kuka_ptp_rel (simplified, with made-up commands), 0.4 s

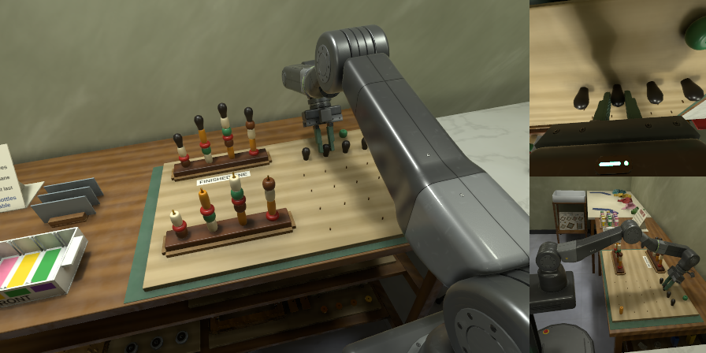R joints 3 80 24 1 106 2, 698 -100 43, -50 5 -86, -9 -100 0, 24. Torso joints 472. Base. Camera 16 243 533, 77 -16 -61, -27 -96 -9

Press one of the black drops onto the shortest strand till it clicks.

PTP_REL {A1 -0.86, A2 -3.81, A3 4.06, A4 0.44, A5 -0.28, A6 0.86}
GRIP(14.9)
